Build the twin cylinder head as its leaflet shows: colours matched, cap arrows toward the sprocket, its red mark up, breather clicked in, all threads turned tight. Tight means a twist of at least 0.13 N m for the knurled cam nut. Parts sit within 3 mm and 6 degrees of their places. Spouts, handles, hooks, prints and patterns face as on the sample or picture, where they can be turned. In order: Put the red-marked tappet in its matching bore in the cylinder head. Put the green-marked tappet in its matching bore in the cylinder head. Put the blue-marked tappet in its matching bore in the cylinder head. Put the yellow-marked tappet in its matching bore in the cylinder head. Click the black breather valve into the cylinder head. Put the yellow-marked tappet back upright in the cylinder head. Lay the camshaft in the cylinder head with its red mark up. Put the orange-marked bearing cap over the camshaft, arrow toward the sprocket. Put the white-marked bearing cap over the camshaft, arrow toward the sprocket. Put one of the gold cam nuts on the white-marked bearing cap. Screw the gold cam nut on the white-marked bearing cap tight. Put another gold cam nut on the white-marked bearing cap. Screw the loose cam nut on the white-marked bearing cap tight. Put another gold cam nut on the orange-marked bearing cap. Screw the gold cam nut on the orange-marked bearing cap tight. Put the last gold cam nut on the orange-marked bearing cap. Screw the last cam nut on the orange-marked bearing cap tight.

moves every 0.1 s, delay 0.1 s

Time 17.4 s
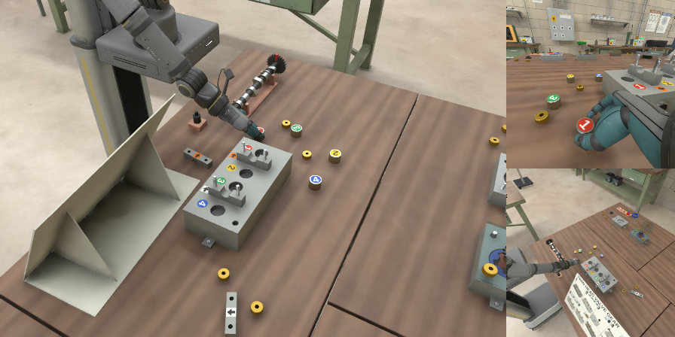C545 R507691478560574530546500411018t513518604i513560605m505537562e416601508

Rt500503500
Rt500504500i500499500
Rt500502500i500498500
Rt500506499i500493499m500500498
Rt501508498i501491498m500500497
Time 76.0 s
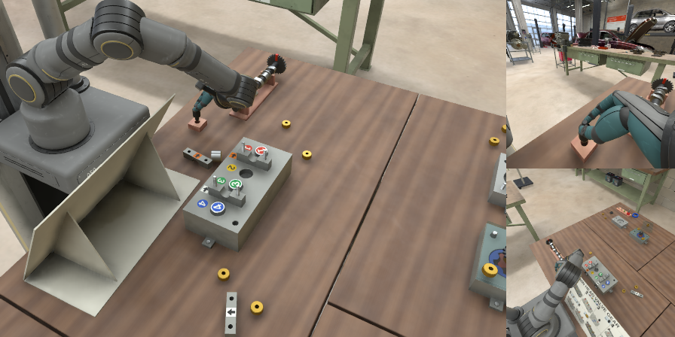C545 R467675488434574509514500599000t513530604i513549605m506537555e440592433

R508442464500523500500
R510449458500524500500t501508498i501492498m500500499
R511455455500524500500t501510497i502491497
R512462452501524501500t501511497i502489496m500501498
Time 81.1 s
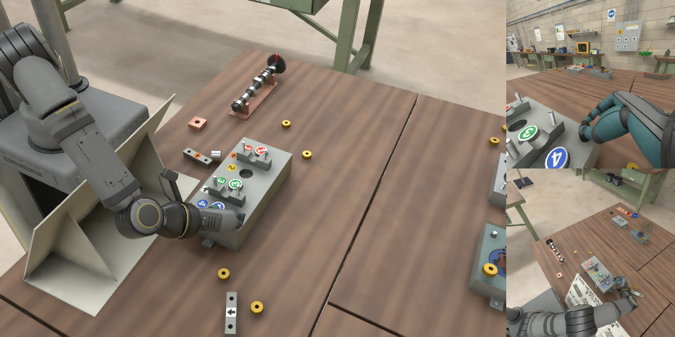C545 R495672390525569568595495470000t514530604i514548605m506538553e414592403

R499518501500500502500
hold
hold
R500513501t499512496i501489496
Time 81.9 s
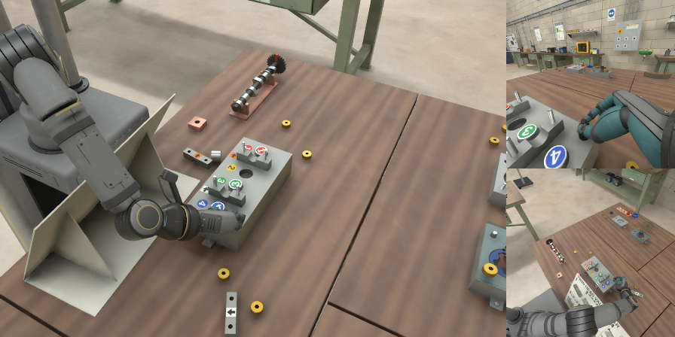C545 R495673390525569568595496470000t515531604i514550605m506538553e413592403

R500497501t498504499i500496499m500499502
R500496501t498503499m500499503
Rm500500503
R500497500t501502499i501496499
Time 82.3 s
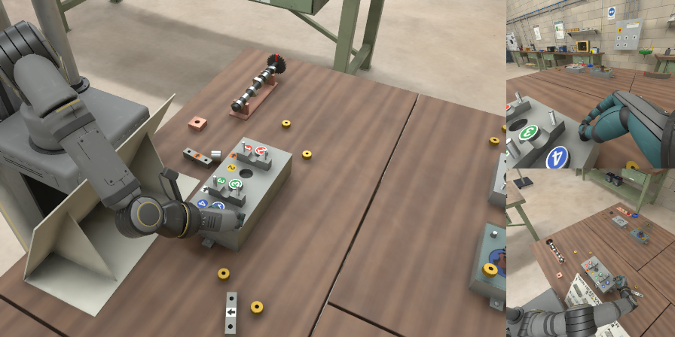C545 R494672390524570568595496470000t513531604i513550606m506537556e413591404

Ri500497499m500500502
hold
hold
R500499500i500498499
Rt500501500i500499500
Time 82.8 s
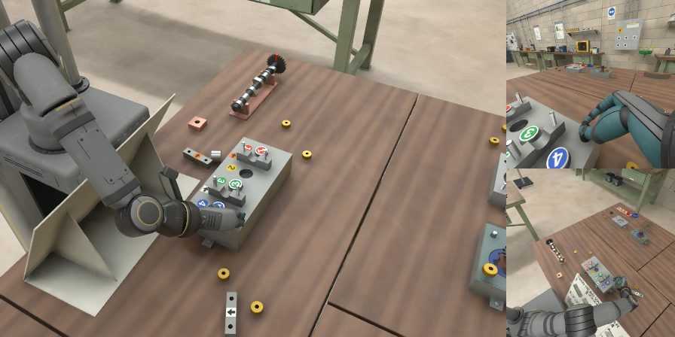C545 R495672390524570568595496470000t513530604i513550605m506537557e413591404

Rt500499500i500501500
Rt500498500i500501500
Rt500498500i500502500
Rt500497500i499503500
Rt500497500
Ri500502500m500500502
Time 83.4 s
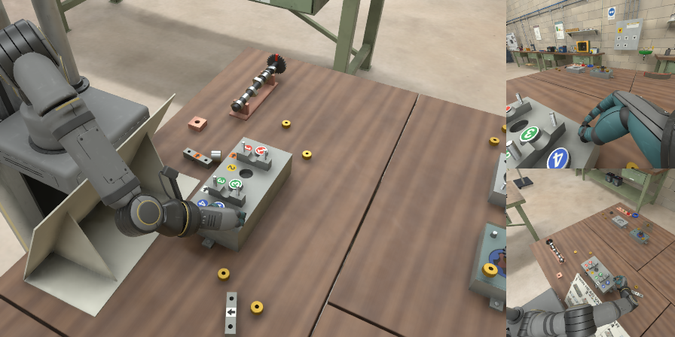C545 R495671390524570568595496470005t513527604i513552606m506537558e413591404

Rt500498500
hold
Rm499500502
hold
Rm500500502
Rm500500502
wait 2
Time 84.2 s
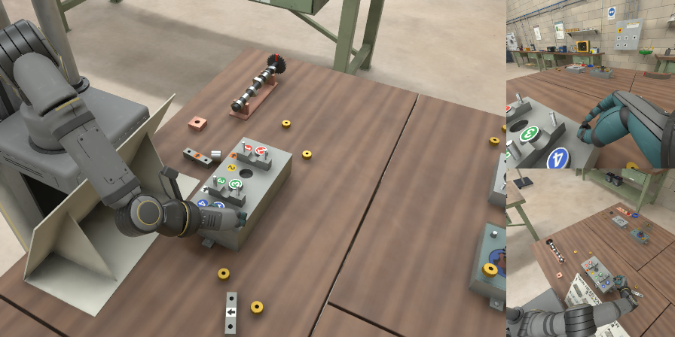C545 R495671390524570568595496470008t513525604i513554606m505537562e413591404

hold
hold
R500500501
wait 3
R500495499t500497500i500503500
R500490500t500491500i500508500
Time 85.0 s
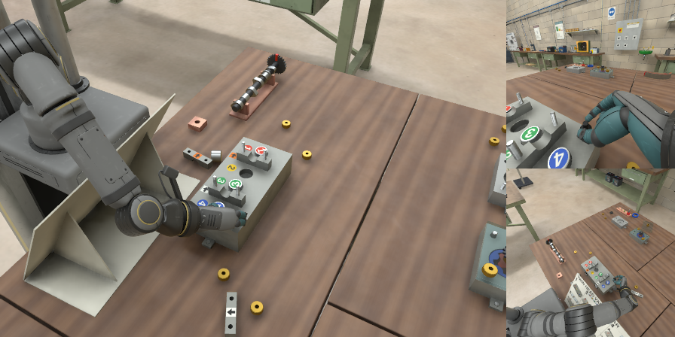C545 R495671390524570568595496470008t513525604i513554606m505537562e413591404

R500480500t500486500i500513500
R500472500
R500470500
R500474500
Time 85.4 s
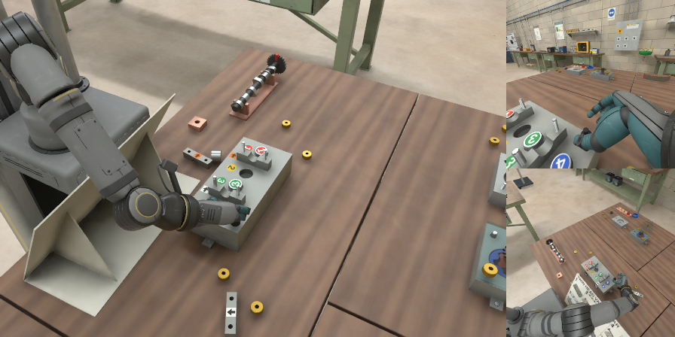C545 R495665390524570568595496470027t512512604i513566606m505537562e412587407

R500483500
hold
hold
hold
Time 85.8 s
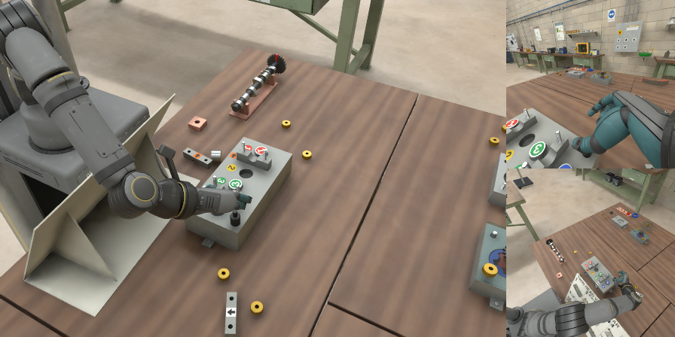C545 R495659390524570568595496470029t512511604i513567606m505537562e411585409

hold
R503499502
R510497508498499498500
R520494517496499497500
R532492529493498495500e512493514
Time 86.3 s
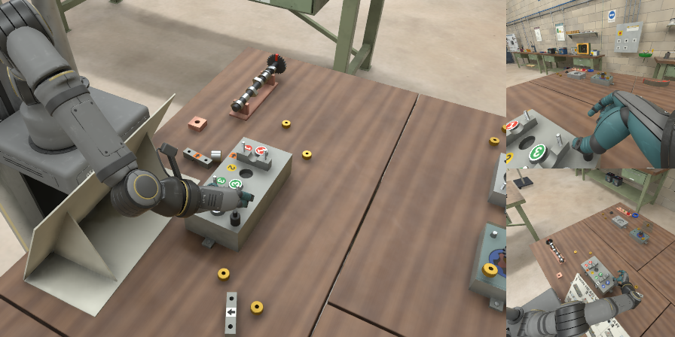C545 R499658394525571566595494471029t512511604i513567606m505537562e412585409

R542489542491498493500e516491521
R549486557489497492500e519489527
R551485571487497492500e517487532
R549484586486496493500e516485537
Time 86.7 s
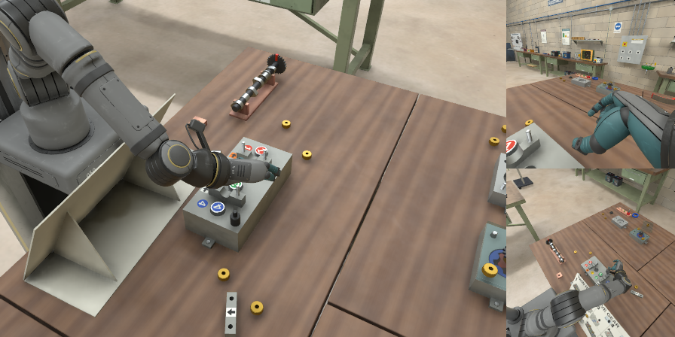C545 R513654410529576559595483475029t512511604i513567606m505537562e418581418

R542486600485496494500e513484542
R530489611484495497500e509484547
R517495608482499502500e505485548
R509502579482508508500
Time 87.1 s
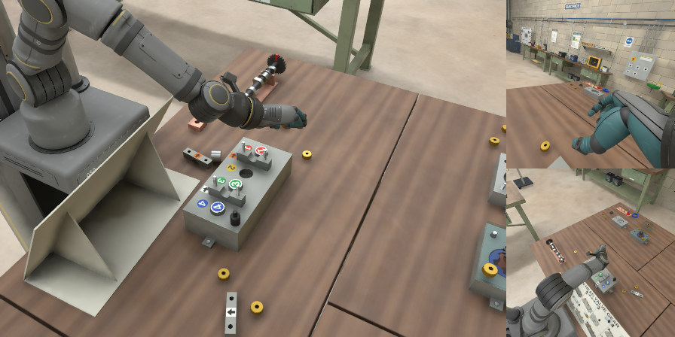C545 R525651445530584545595475484029t512511604i513567606m505537562e421576433

R505508539484521513500
R502513501487532517500e507499527
R496515480490540520500e510503522
R488516473492544522500e513506518
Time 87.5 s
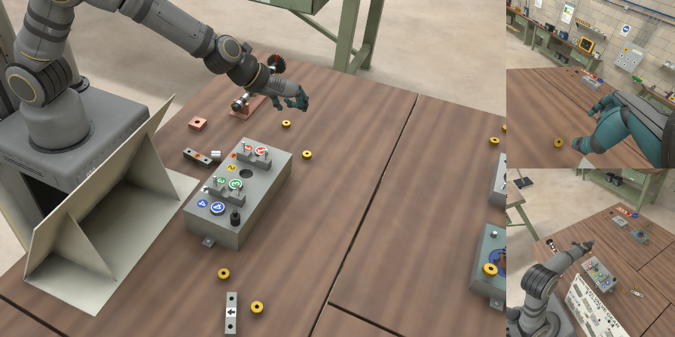C545 R526655452524595522590487458029t512511604i513567606m505537562e423574443

R478515475493545523500e514507518
R469512482493544523500e514508519
R461508490493541523500e512508519
R456503498492538523500e511508519
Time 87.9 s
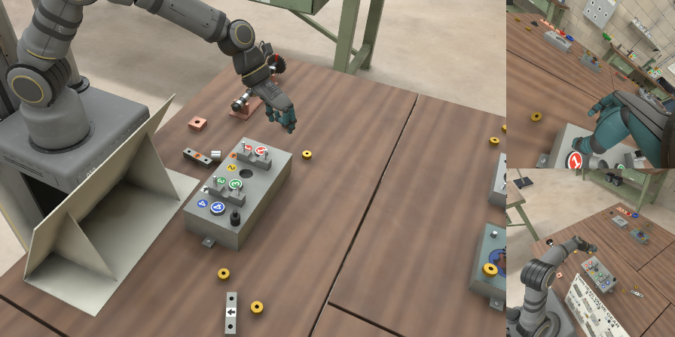C545 R514660445501600505555504416029t512511604i513567606m505537562e427577449

R453498505492535523500e510508519
R453494510492531522500e509507519
R456491513493527520500e507507517
R460489515493523518500e506506515
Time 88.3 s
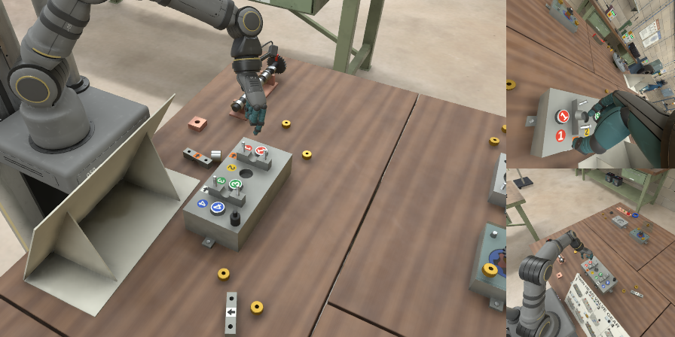C545 R499658449480598501524506403029t512511604i513567606m505537562e430579456

R465488515494519516500e505506513
R472488513494515513500e504505511
R479490510495511510500e504505509
R485493506497508507500e503503506
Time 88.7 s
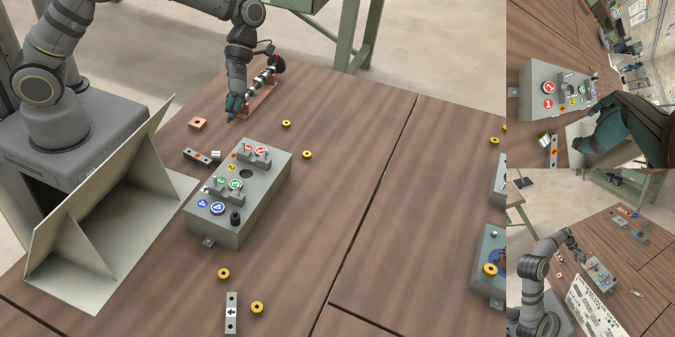C545 R488654454464593499505501400029t512511604i513567606m505537562e431580460

R492496503
R496498500500502502500
hold
hold
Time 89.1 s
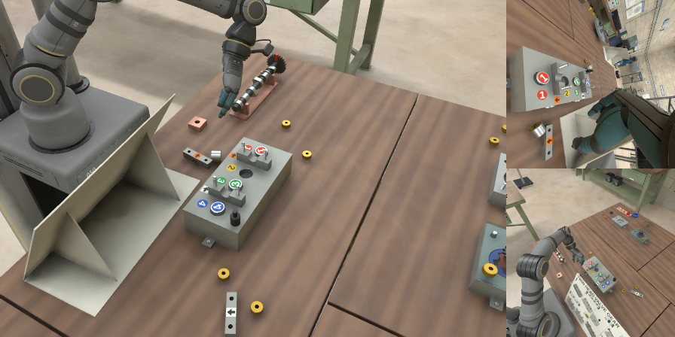C545 R486653455461592500501500400029t512511604i513567606m505537562e431581461

hold
hold
hold
R500499498
R500499497
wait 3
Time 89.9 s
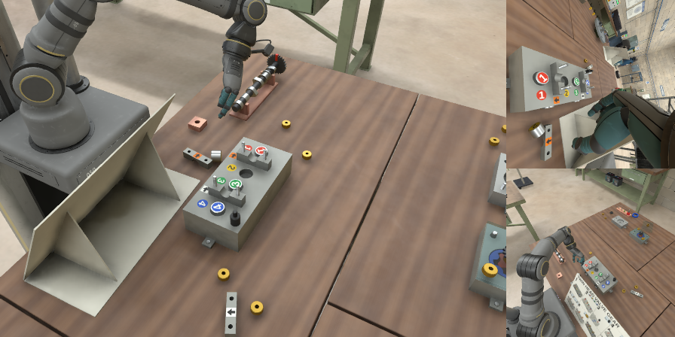C545 R486653455461592500501500400029t512511604i513567606m505537562e431581461

R499511499
R499523499
R500538499
R500547499
R500553499499500500500
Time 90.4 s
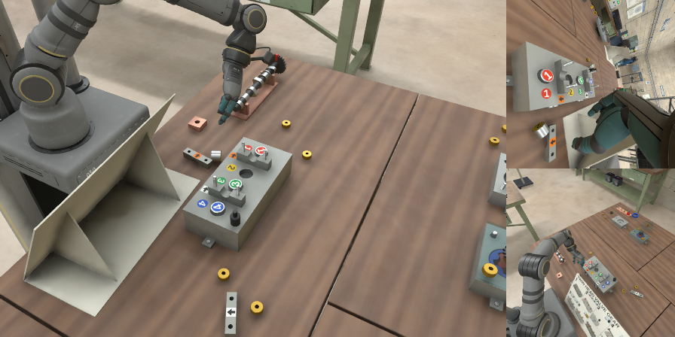C545 R486662455461592500501500400029t512511604i513567606m505537562e435584461

R499554499
R499547499
R499537499
R500522499
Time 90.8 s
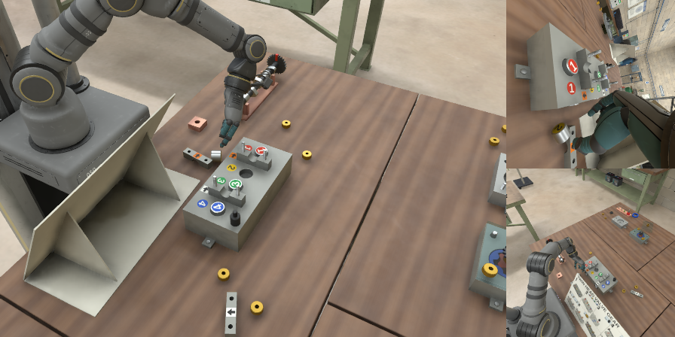C545 R486679455460592499501499400029t512511604i513567606m505537562e441591463

R500510499
hold
hold
hold
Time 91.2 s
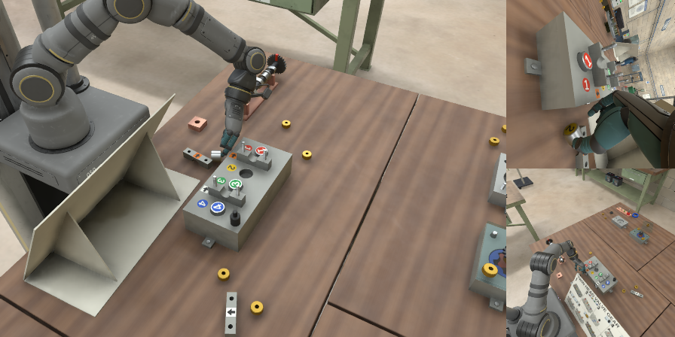C545 R486683455461592499501499400029t512511604i513567606m505537562e442592463

hold
R497506499501501500500e500502503
R494513500
R492518500501502500500
R492519500t500502500i500499500
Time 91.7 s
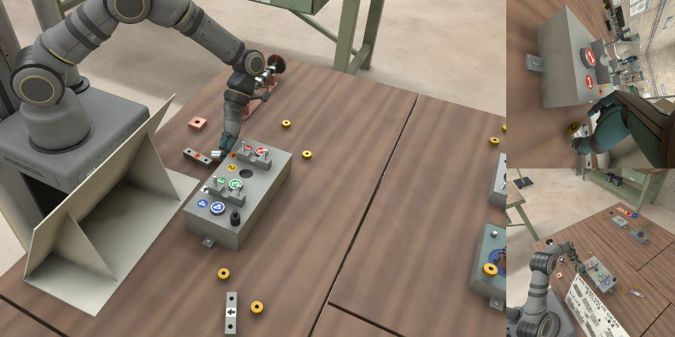C545 R484687455461592500499500400029t512511604i513567606m505537562e442593464

R493517499t500506500i500495499m500500499
R494513499t500501500i500499500m500499500
R496507499m500500501
Rt500499500m500500501
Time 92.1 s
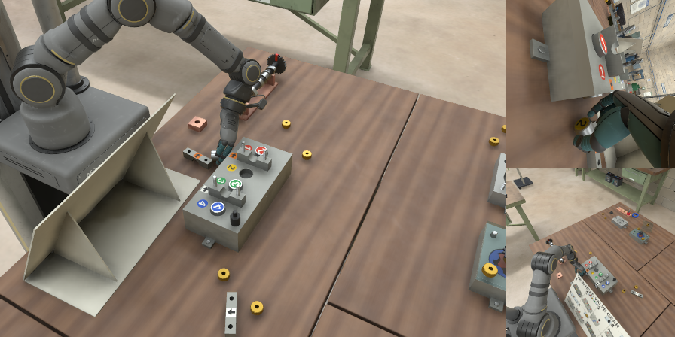C545 R482692455461592501499500400025t512513604i513566605m505536562e443595464

hold
Rt500503500i499497500
Rt500505500i499495500
Rt500505500i500494500
Rt500504500i500494500
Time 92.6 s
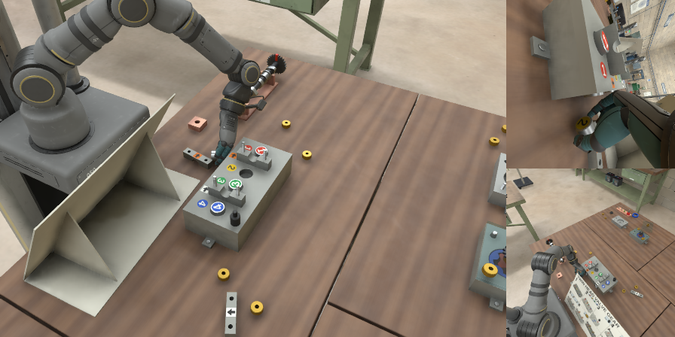C545 R482692455461592501499500400019t513517604i512561606m505536563e443595464

Rt500504500i500494500
Rt500504500i500494500
Rt500501500i500497499
Rt500504499i501494498m500500499
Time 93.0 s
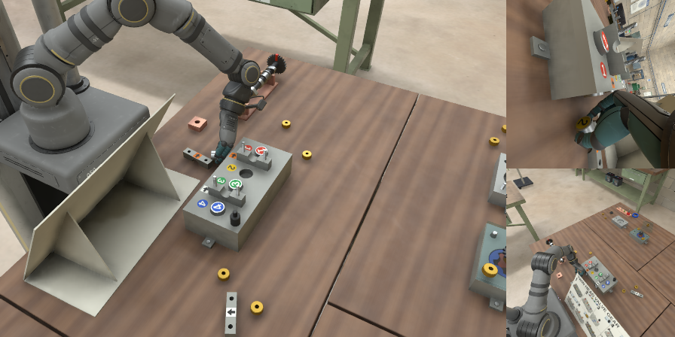C545 R482692455461592501499500400017t512518605i512558606m505536563e443595464

Rt501509498i502490497m500500497
Rt501510498
Rt501510498m500500497
Rm500500497
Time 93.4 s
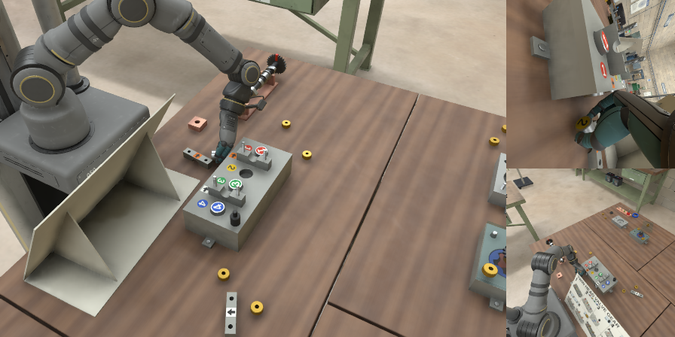C545 R482692455461592501499500400016t513519604i513557605m505537559e443595464

hold
Rm500500497
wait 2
R500492500500499498500m500500498
R501484501500498495500
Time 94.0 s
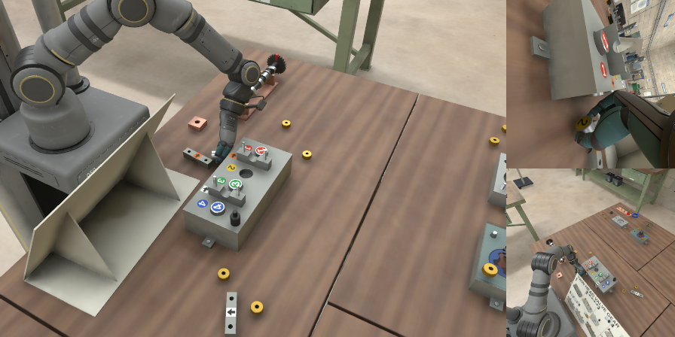C545 R482692455461592501499500400016t513519604i513557605m505537556e443594464

R502474503500496489500
R504470504501494483500m500501498
R506469505501493479500
R507471506501493478500
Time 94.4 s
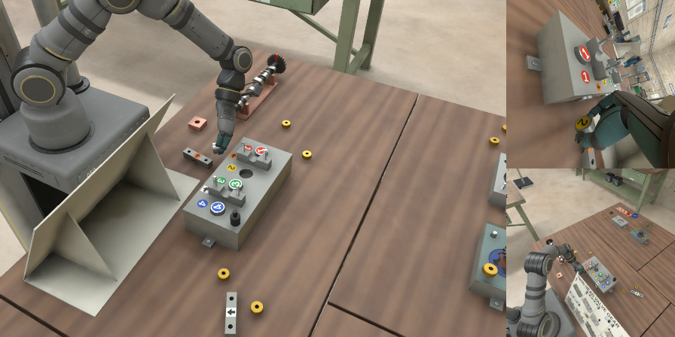C545 R484683456477597499505500400016t513519604i513557605m505538553e435585463

R510474508502493478500
R512477509502493478500
R514480510503493478500
R515483511503493478500
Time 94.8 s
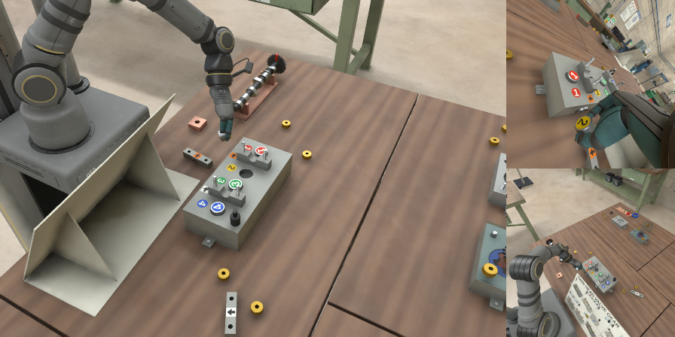C545 R489675460503600501513500401016t513519604i513557605m505538553e425577463

R516487511503493478500
R517490512504492478500
R518494512504492478500
R518497513505492478500e493497508
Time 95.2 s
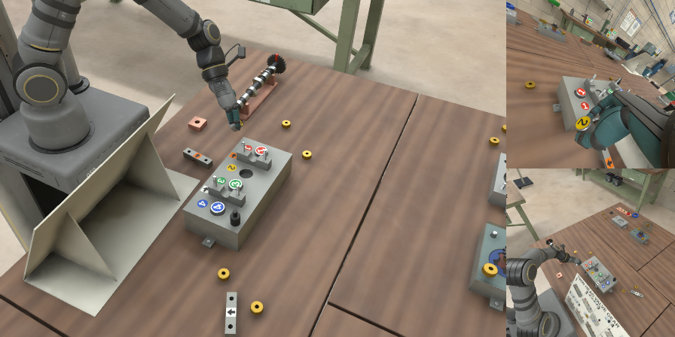C545 R495671464529596506522500403016t513519604i513557605m505538553e420574463

R518501512506493478500e497500511
R518504513506493479500
R518508512507493479500
R518511511507493479500
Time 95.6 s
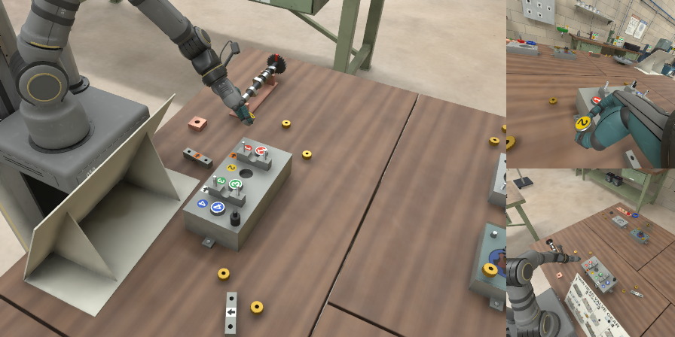C545 R503672469551585516531500405016t513519604i513557605m505538553e420575467

R517515510508493479500
R516518510508493479500
R514521509509492479500t502510498
R513524508509492479500
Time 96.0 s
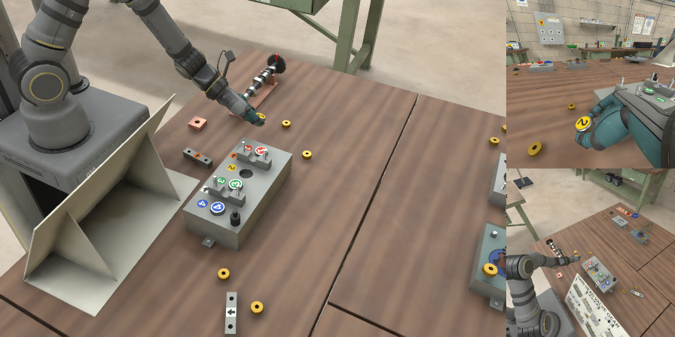C545 R509677473568568527538499408016t513519604i513557605m505538553e426581473

R512527507510492479500
R510530507511492480500
R507528505510493483500
R504524503508495486500
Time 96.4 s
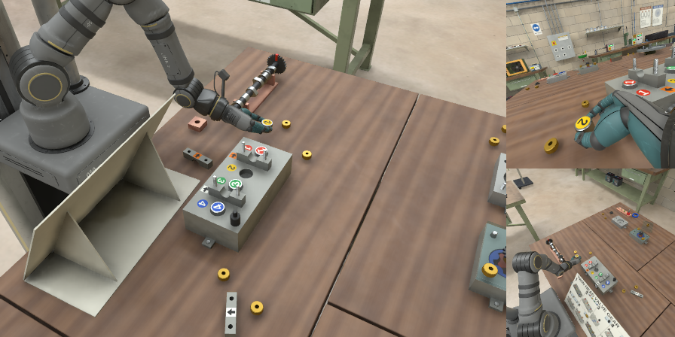C545 R513686476578547541547500412016t514519604i513557605m505538553e437593476

R502515501505497491500
hold
hold
hold
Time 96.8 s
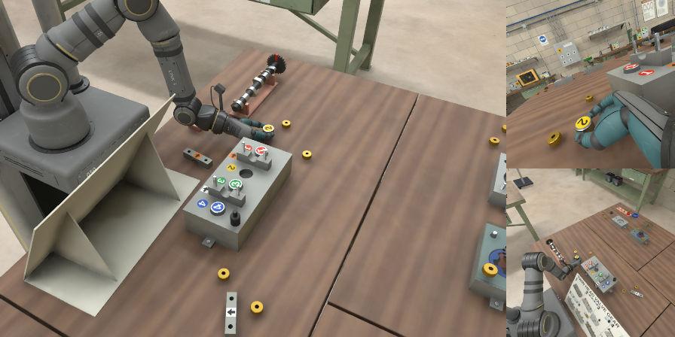C545 R513690477580539545549500413016t514519604i513557605m505538553e441599477

R499502498
R499505498501500500500
R499506498
R500505499
hold
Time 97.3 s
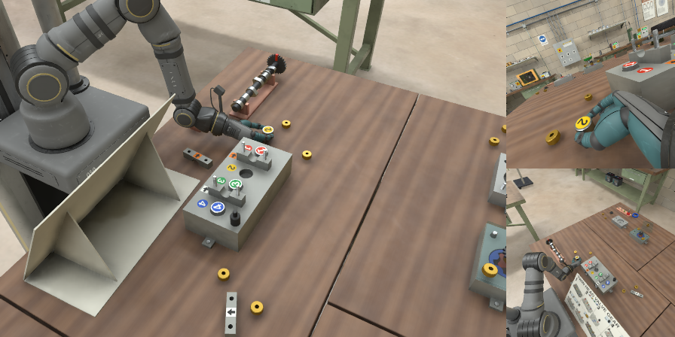C545 R513692477580539545549500413016t514519604i513557605m505538553e442601477

hold
hold
Rt500507499i500493499
Rt500502500i500498500
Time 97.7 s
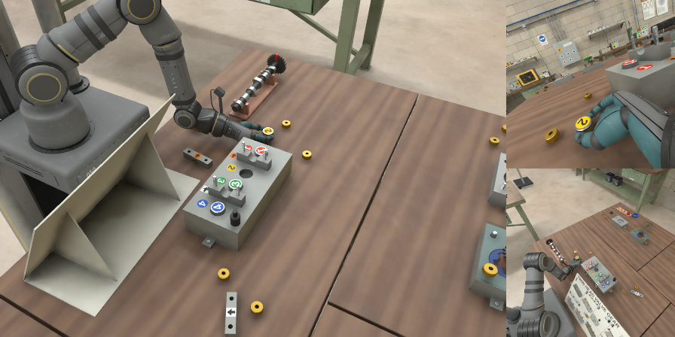C545 R513692477580539545549500413016t514519604i513557605m505538553e442601478

Rt500499500i500501500
Rt500499500
Rt500498500i500502500
Rt500498500i500502500
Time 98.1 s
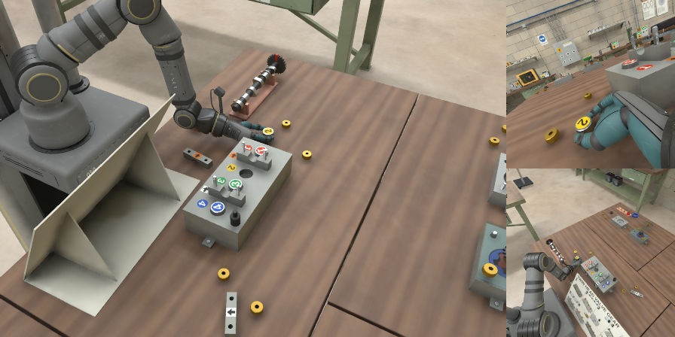C545 R513692477580539545549500413020t513516604i513560605m505538553e442601478

Rt500496500i500503500
Rt500498500i500504500m500499503
Ri500504500m500500505
Rm500500505
Rm500500505
